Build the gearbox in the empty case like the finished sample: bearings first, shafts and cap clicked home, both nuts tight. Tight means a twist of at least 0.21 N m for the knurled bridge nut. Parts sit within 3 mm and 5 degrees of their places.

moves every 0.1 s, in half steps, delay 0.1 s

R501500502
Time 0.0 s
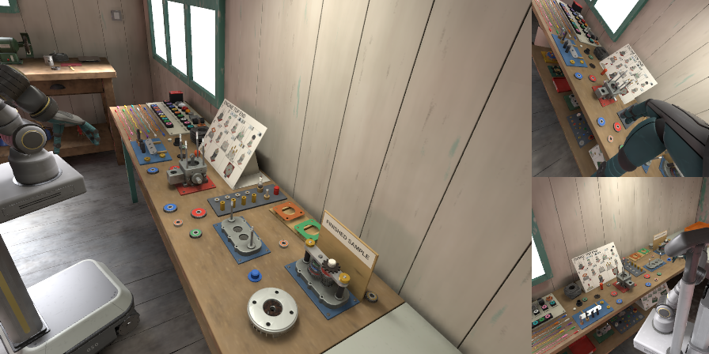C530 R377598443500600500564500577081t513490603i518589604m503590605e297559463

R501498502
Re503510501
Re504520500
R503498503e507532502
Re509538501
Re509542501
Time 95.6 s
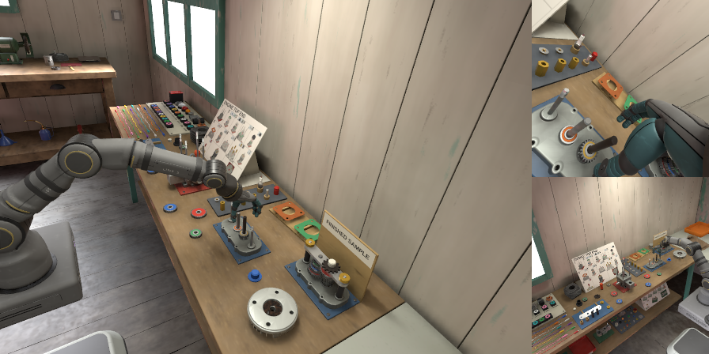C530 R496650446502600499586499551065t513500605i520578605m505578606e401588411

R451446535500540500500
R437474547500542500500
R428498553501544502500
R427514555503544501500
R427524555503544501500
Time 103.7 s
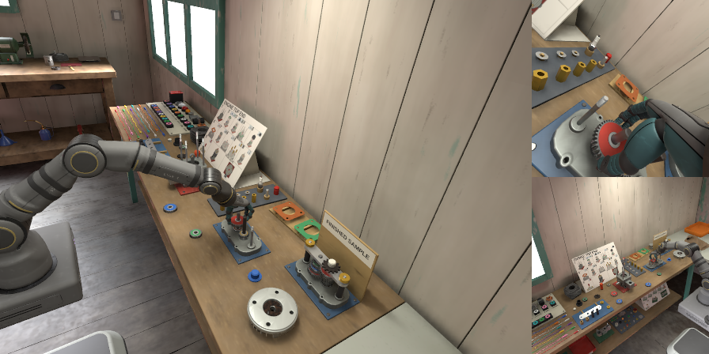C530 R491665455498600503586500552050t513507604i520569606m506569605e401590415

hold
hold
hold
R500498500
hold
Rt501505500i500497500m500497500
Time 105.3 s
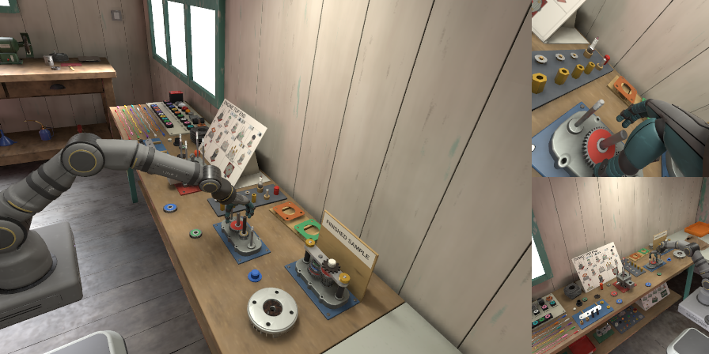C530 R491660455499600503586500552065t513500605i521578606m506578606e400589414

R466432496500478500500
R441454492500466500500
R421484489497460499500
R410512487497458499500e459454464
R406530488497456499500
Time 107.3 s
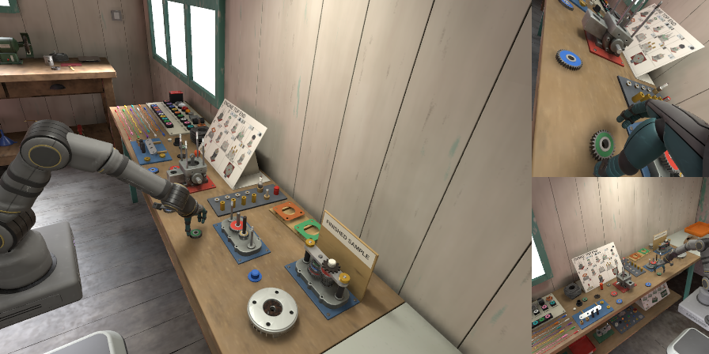C530 R455671451500600500536500593061t513503605i520577606m506575606e391577399

R500530500t500505500i500497500m500496500
R500514500i500497500
Ri500497500
R500500500t499500500i500501500
Rt500506500i500499500m500497499
Rt500502500
Rt500504500i500497500m500495500
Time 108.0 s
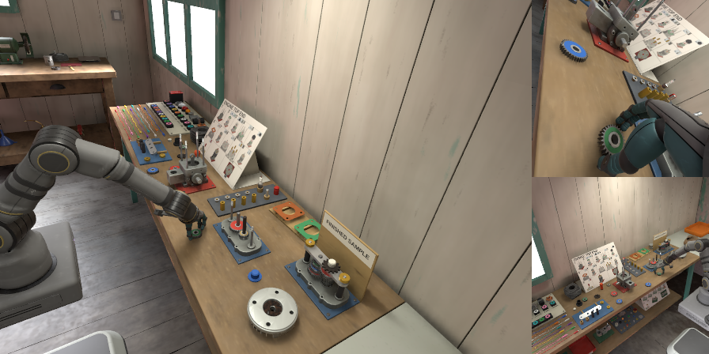C530 R455677451500600499536501593048t513510605i520573606m506569605e395579399

Rt500504500i500497500m500495500
Ri500496500m500495500
Rt500504500i500496500m500495500
Rt500504500i500496500m500495500
Ri500495500m499500500
Rt500499500i500495500m500501500
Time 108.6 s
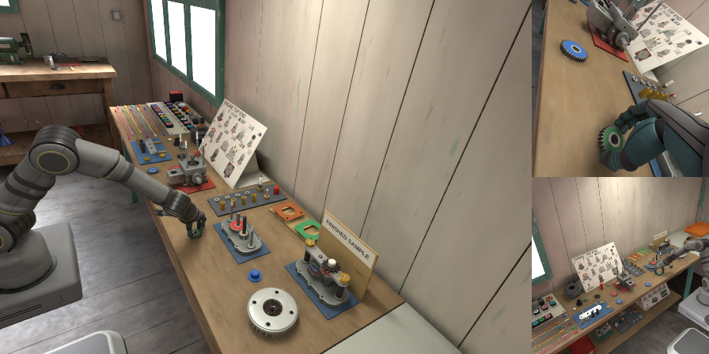C530 R455677451500600499536501593037t513515605i520567606m506562605e395579399

Ri500494500
Ri500494500
Rt500505499i500498499m500498499
Rt500511499i500497499m500496499
R502498499t501514498i500496499m500495499
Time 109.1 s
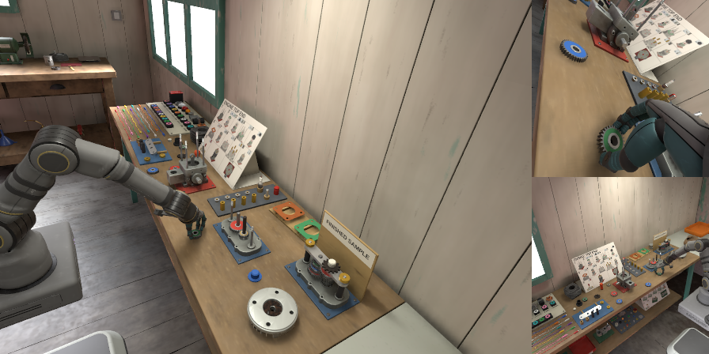C530 R455676451500600499536501593036t513513605i520561606m505563605e395579399

R500486500t501511498
R504470499500502500500t501511498i499493499m500494499
R515444499501514497500
R532424494501526497500t501507499i499494499m500496499
R555414492502536499500t501508499
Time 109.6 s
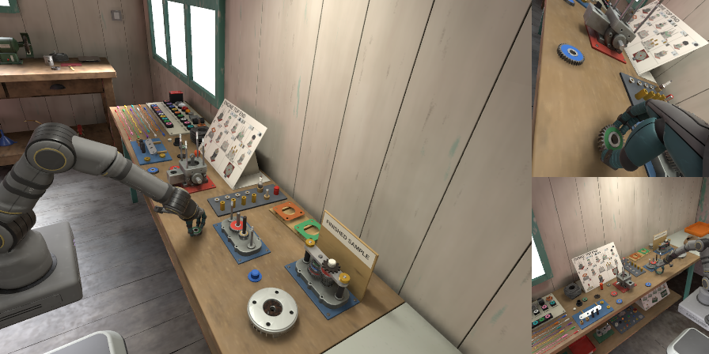C530 R456672451500600500538501593033t513517604i520562606m506562605e393578399

R574416492500542500500t501509499m500495499
R588422490500544500500t501511498i499493499
R596430490500544500500t501512498
R600436488502544499500
R602444487500544500500
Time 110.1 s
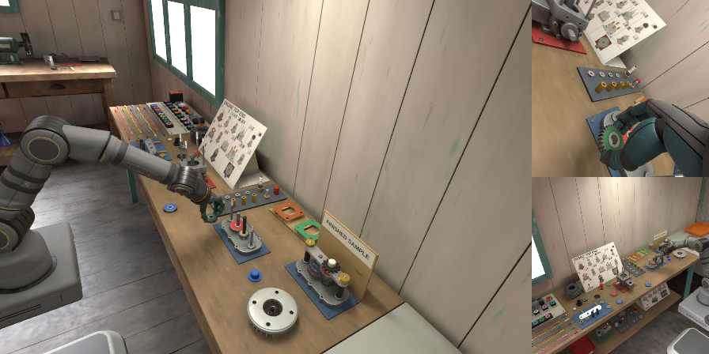C530 R473654449500600500566500575033t513516605i520562606m506561605e391577405

R604450487499544498500
R600460488499542498500
R582480491501530497500
R557500494501518497500
R532508494
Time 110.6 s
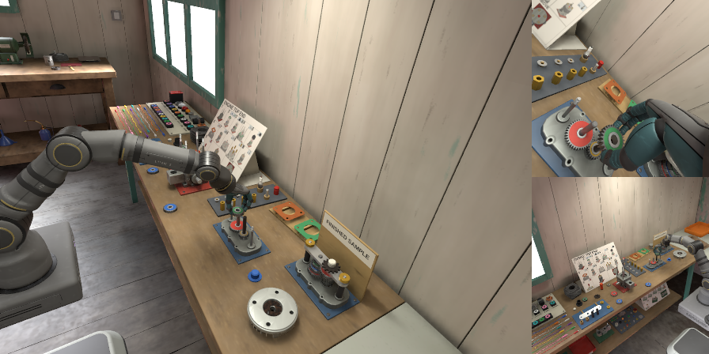C530 R492646446500600500584500555033t513516605i520562606m506561605e397584411

R514506497
R504502499500502500500
hold
R500500500
hold
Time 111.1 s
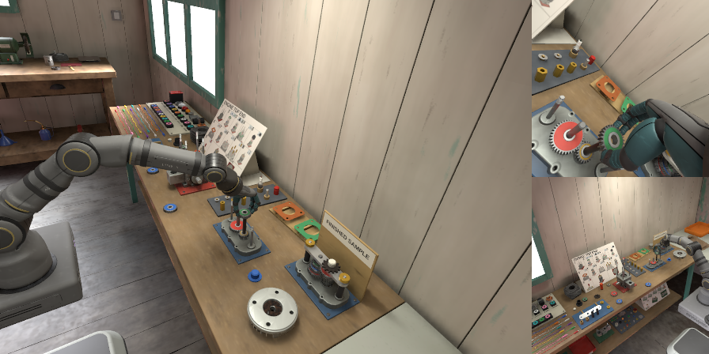C530 R496647446500600500586500552033t513516605i520562606m506561605e400587411

hold
R502500499499500498500
R502504499497500497500
R502508499
R502514499
R502528499
R500544500
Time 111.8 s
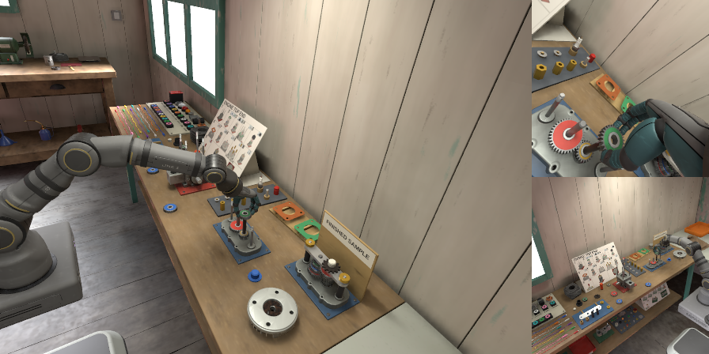C530 R497649446502600499586499552033t513516605i520562606m506561605e400588412

R500562500
R500574500
R500568500
R500552500
R500528500
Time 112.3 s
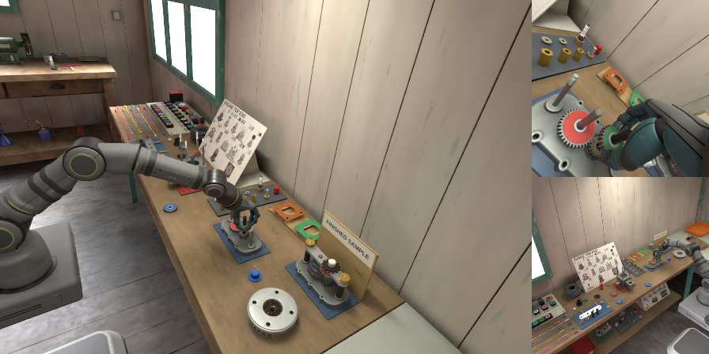C530 R497662446501600498586500552033t513516605i520562606m506561605e403591412

hold
hold
Rm499495498
hold
Rt501509499i500495499m500496499
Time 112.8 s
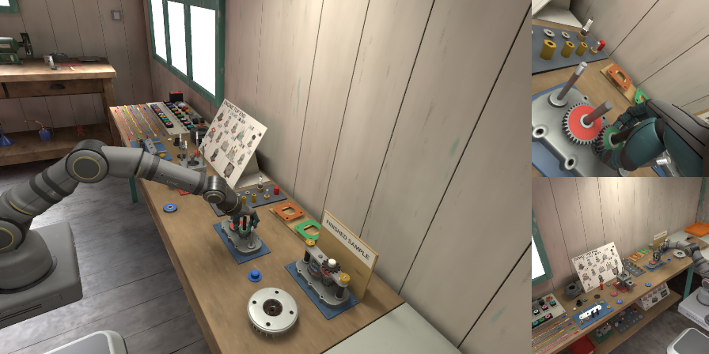C530 R497665446502600499586499552033t513516605i520562606m505561605e403592412

Rt500503500i500498500m501499500
R499496498t500499500i500501500m501501500
R499492498t500499500i500502500m500502500
R500486500t500499500i500502500m500502500
R500478500t500498500i500503500m500503500
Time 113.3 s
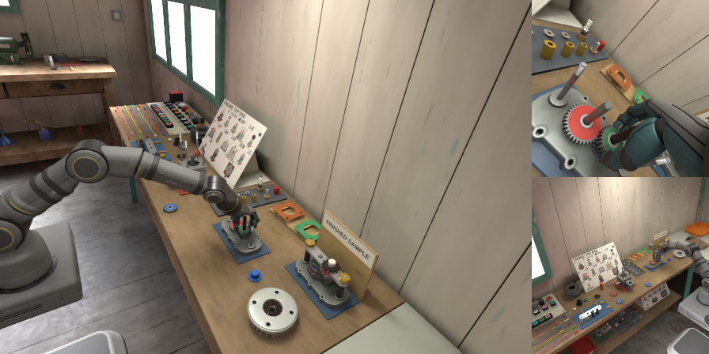C530 R497664446502600499586499552036t513514605i520563606m506563605e403592412

R500468500t500494500i500507500m500507500
R500456500t500490500i500511500m500511500
R500444500
R500434500
R494426502
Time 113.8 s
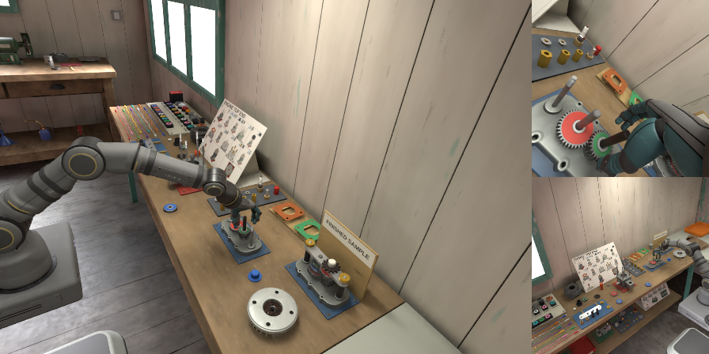C530 R497657446502600499586499552055t513506605i520573606m506573605e402590412

R467428514500496500500
R435438533500492500500
R402460552501488502500
R383480565501486502500
R375496572501486502500
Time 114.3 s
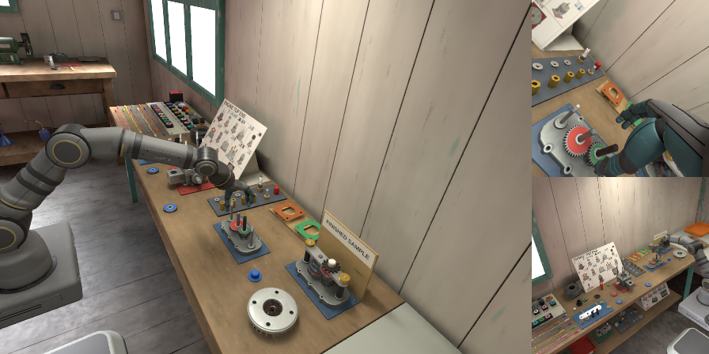C530 R488644451502600499584499555058t513504605i520575606m506575605e393581412

R374502575498486501500
R375506577498486501500
R376508579501486502500
R379508582501484502500
R380508583501484502500
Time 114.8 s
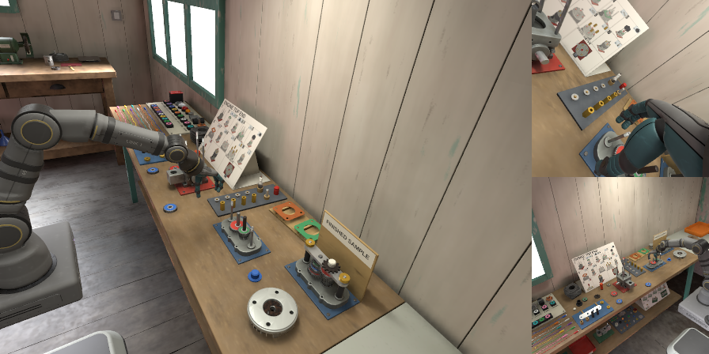C530 R461644467502600499578499563058t513504605i520575606m506575605e377572412

R384508588501486502500
R384508590501486502500
R388508593501486502500
R391506596501486502500
R395506601501486502500e470508539
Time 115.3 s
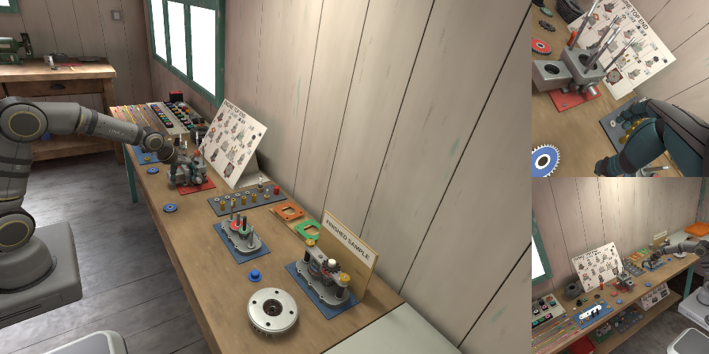C530 R434646488501600499570500572058t513504605i520575606m506575605e367569416

R397506602500486500500
R401508605500486500500
R401508607500486500500
R405508612501486502500
R408508613503486501500
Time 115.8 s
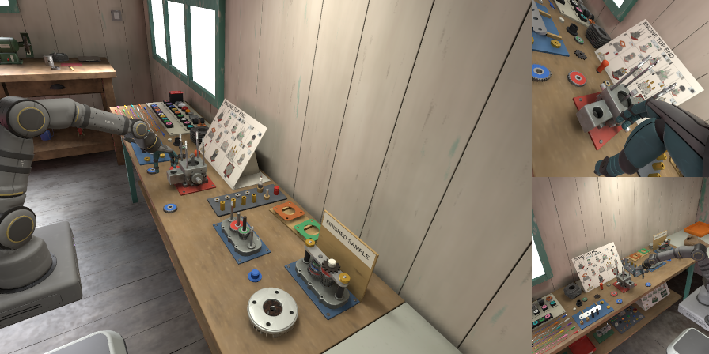C530 R414647509501600499563500578058t513504605i520575606m506575605e362572424

R410508615503486501500
R415512615503486501500
R417524616502484499500
R424540612502486499500
R439566600502486499500
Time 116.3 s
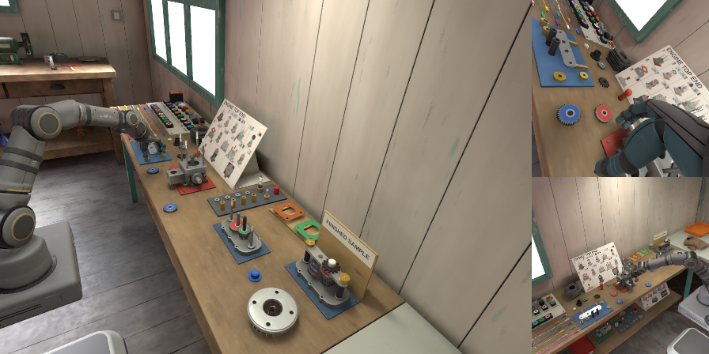C530 R395650534501600500554500584058t513504605i520575606m506575605e359583439

R457584580501490502500
R479584553
R493570528
R500542511
hold
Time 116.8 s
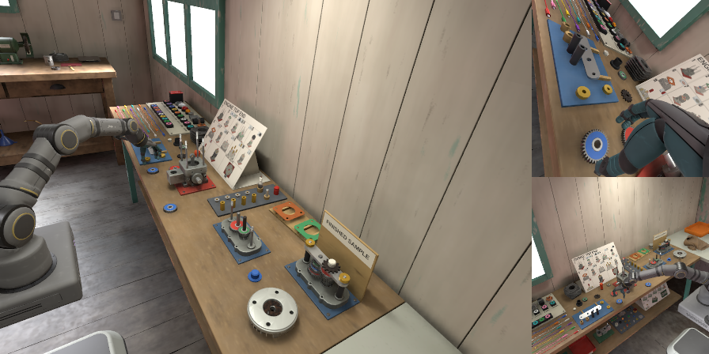C530 R386665551500600499548501588058t513504605i520575606m506575605e359600452

hold
hold
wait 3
R503498497
hold
hold
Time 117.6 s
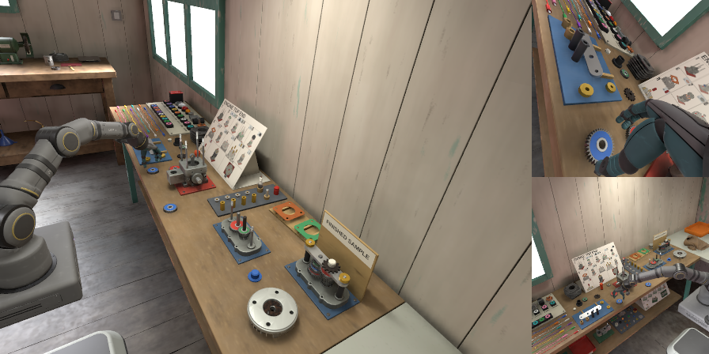C530 R386668551500600500548500588058t513504605i520575606m506575605e359601452

hold
hold
R503518501
R503536503
R503550503
R503546501
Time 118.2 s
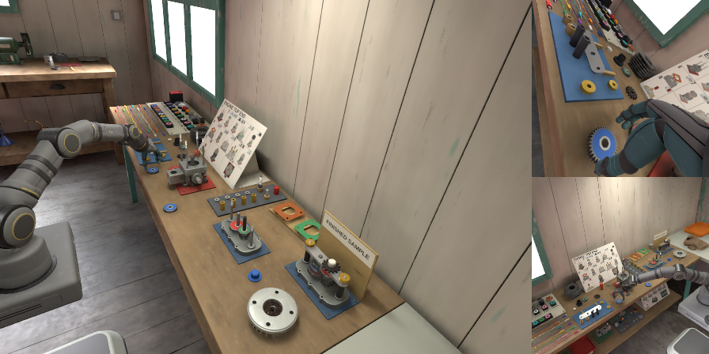C530 R387672551500600500548500588058t513504605i520575606m506575605e359603453

R502530499
hold
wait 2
Rt500501499i500499499m500497500
Rt500503499i500497499m500495500
Rt500504500i500496500m500495500
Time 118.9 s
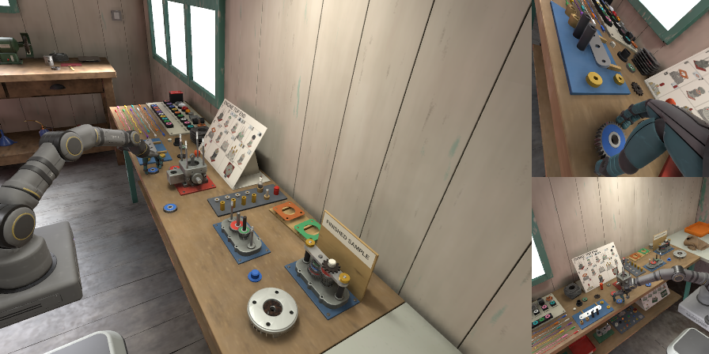C530 R387677551500600500548500588057t513505605i520574605m506573605e359606454

Rt500506500i500494500m500495500
Rt500506500i500494500m500495500
Ri500495500m500495500
Rt499500500i500495500m500495500
Ri500500501m500499500
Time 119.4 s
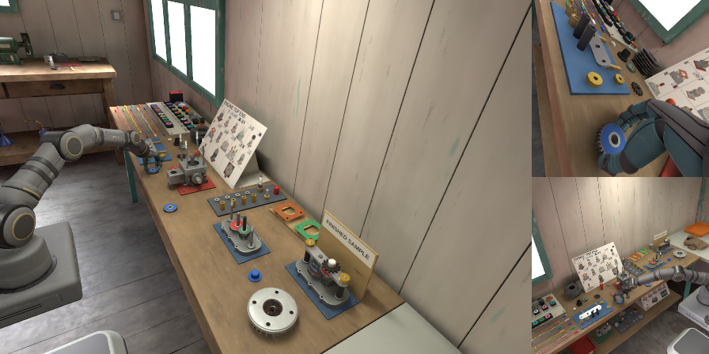C530 R387677551500600500548500588044t513510604i520567605m506567605e359606454

Rt500505500i500499500m500499500
Rt501511499i499498499m500498499
R501496497t501513499i499495499m500496499
R502484499t501511499m500495499
R501466497t501511499i500493500m500493499
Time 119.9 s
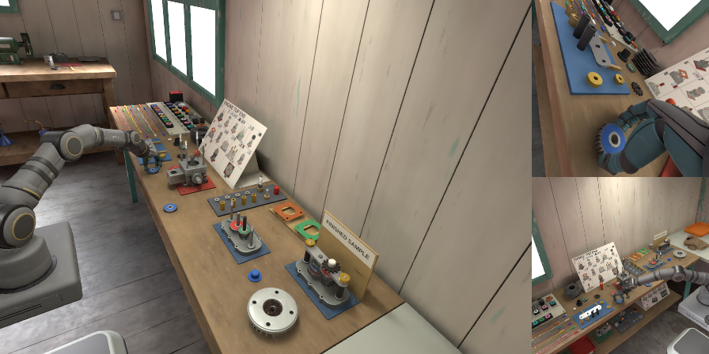C530 R387677551500600500548500588042t513512604i520567605m506566605e359605454

R498436488502504499500
R497410475502506499500
R505392457500510500500i499494499
R521390441501512502500
R540404425501514502500
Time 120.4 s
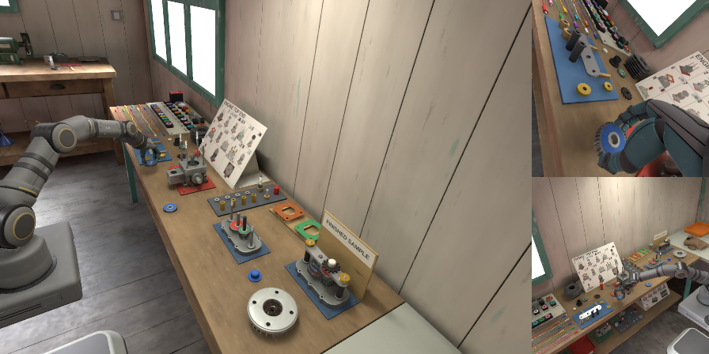C530 R387664548501600501551499586042t513511605i520566606m506565605e358596450

R556424411500514500500
R570450401498514501500
R577468397498512501500
R583482396498512501500
R586488398500512500500
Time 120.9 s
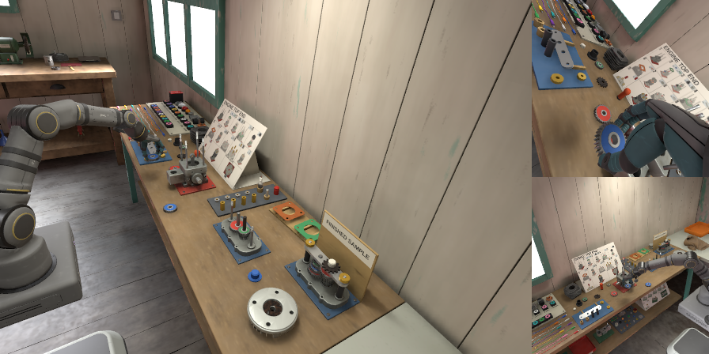C530 R398649530500600501559499581042t513511605i520566605m506565605e358580436

R588492399500514500500
R591492400500514500500
R594492403498514501500
R595492405498512501500
R598492408498512501500
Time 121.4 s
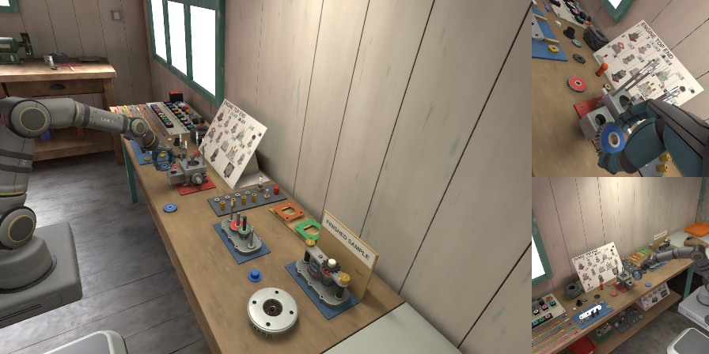C530 R418647506500600501567500574042t513511605i520566605m506565605e364571422

R601492411500512500500
R604492414500514500500
R606492418500514500500
R607492420500514500500
R609492421500514500500
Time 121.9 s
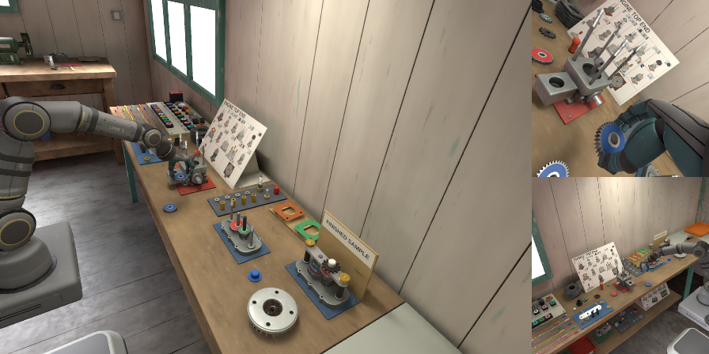C530 R437646489500600501573500568042t513511605i520566605m506565605e369570417

R611492425500512500500
R612492428499512498500
R613492430499512498500
R613494432499514498500
R616496433500514500500e560536507
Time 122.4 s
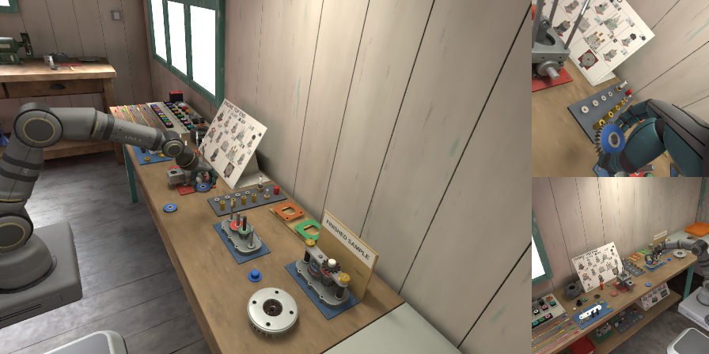C530 R461644473500600501579500561042t513511605i520566605m506565605e378573415

R617502435500514500500e565542508
R614512438500512500500e570550506
R605526444500510500500e571554501
R578538458
R548542475
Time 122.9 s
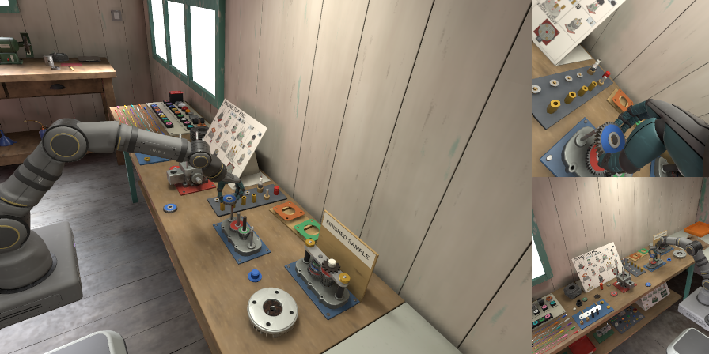C530 R485646459499600500585500553042t513511605i520566605m506565605e392582416

R522530490
Rt500512498m499494498
hold
hold
R499498498
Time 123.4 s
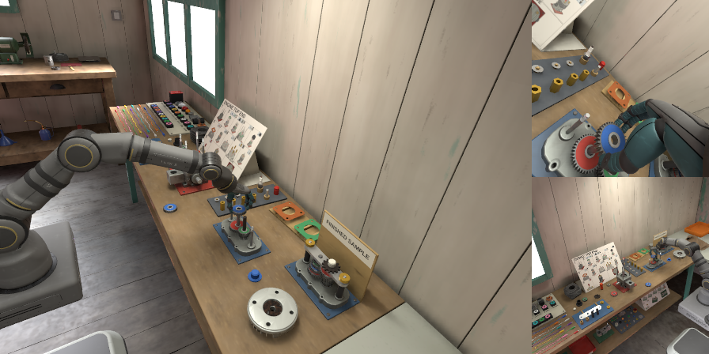C530 R491652456499600500585500552042t513511604i520566605m505565605e398587416

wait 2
R499500498
R499502498
R499508498
R499516498
R500528500
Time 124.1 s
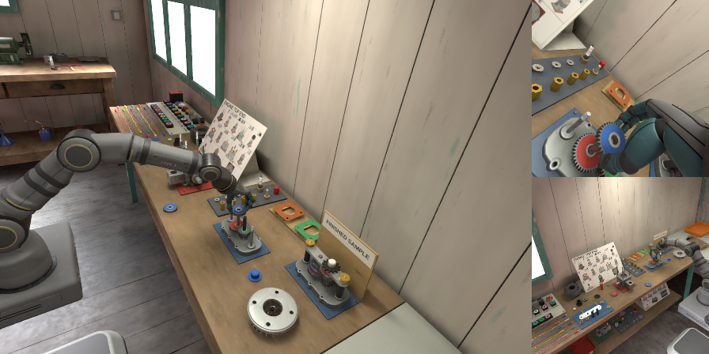C530 R491653455500600501585500552042t513511604i520566605m505565605e398587415

R500542500
R500554500
R500554500
R500544500
R499528498
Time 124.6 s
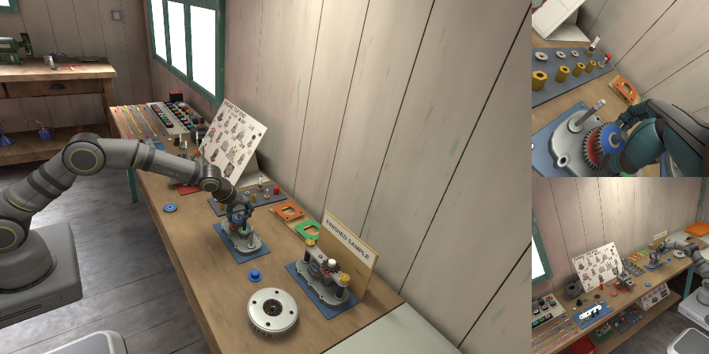C530 R491662456499600500585500552042t513511604i520566605m505565605e400589416

R499512498
R499504498t499512499i500495500
R500500500
hold
hold
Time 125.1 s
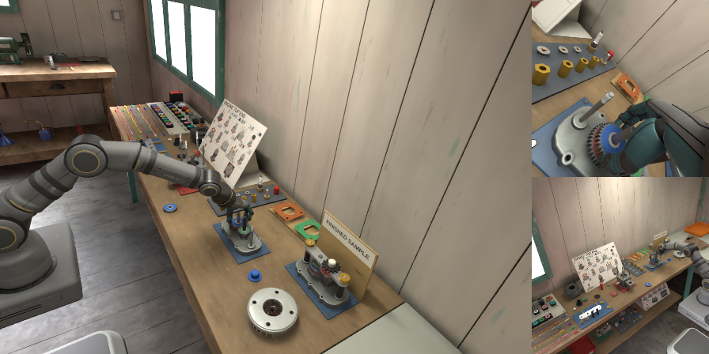C530 R491665455500600501585500552042t512511604i520566606m505565605e401590416

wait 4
R498498501t500506500i500497500m500497500
R498496501t500499500i500499500m500499500
R500490500i500501500m500501500
R499482498t500499500i500502500m500502500
R499470498t500498500i500503500m500502500
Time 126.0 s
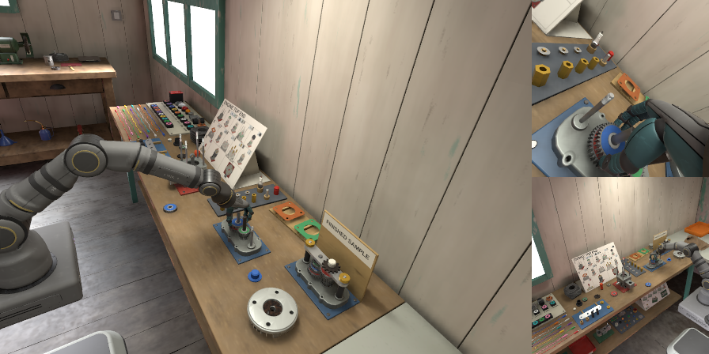C530 R491664456500600501585500552044t512510605i520567606m505566605e400590416

R499456498t500496500i500506500m500505500
R500440500t501494500i500507500m500507500
R497426497t501496500
R481420477500506500500
R460418455500512500500
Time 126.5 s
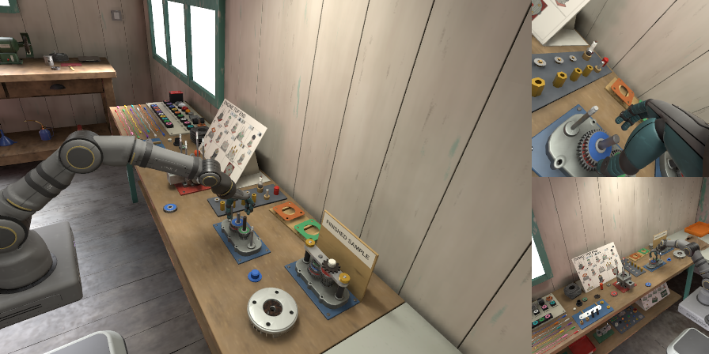C530 R490653455500600501585500552057t512504605i521574606m505574605e397586415

R430428443500518500500
R404442444500518500500
R383464454500520500500
R371484463500520500500
R366504478499520503500
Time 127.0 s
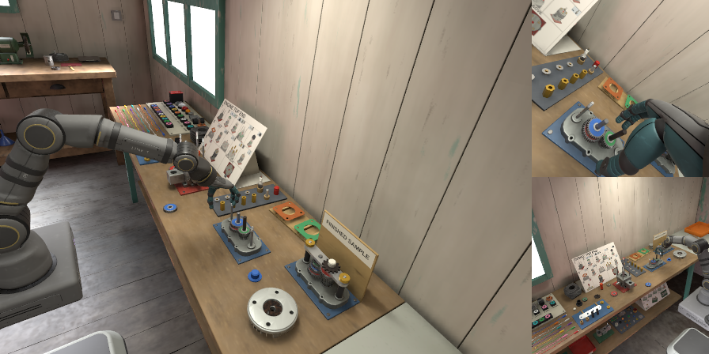C530 R473640445501600501591499541058t512504605i521574606m505574605e376570408

R364516491499520503500
R366522512499520503500
R371524531499520503500
R380526556500520500500
R391528575500520500500
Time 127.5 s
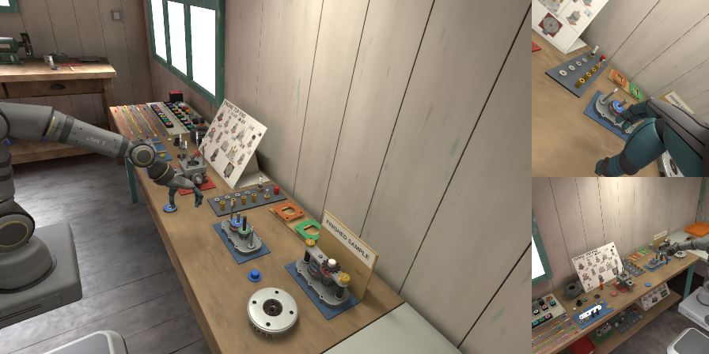C530 R444644446500600501596500527058t512504605i520574606m505574605e359564397

R407532593500520500500
R421538602500520500500
R438548609501520502500
R451560610501520502500
R472572607501520502500
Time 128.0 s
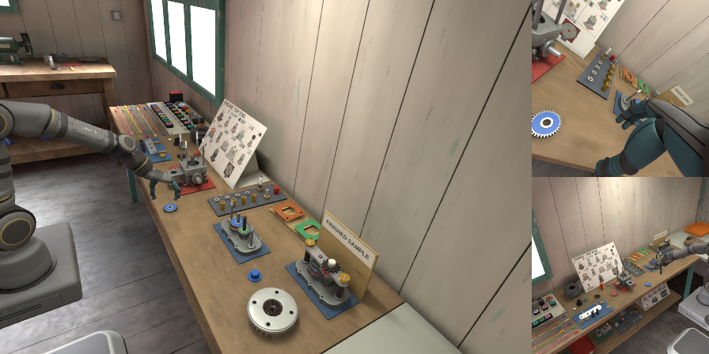C530 R426652467501600500599499512058t512504605i520574606m505574605e361566408

R486578599500518500500
R498574575
R503562548502506499500
R504538522
hold
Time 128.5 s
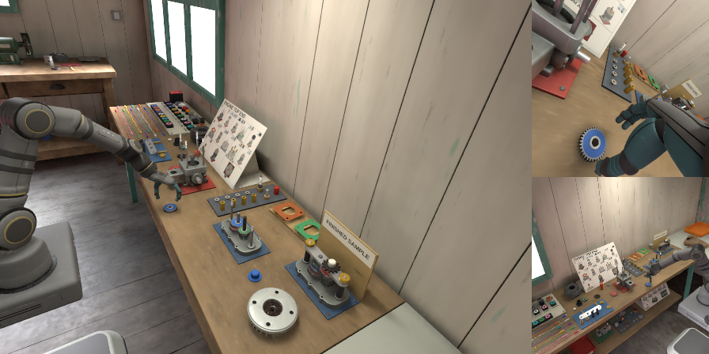C530 R424666484500600499600500502058t512504605i521574606m505574605e365573425

hold
hold
R503518497
R504536499
R504548499
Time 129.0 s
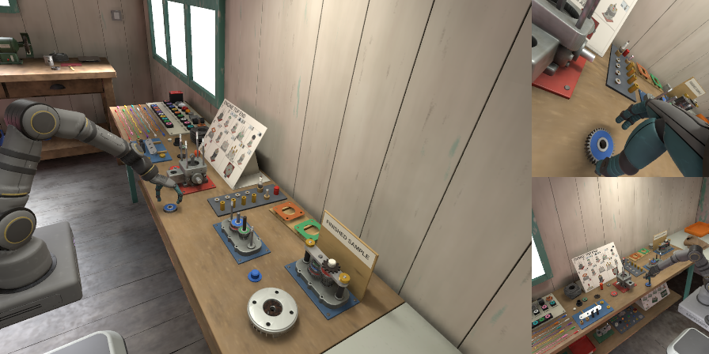C530 R424671484500600500600500502058t512504605i521574606m505574605e366575428

R502544499
R501528497
hold
hold
hold
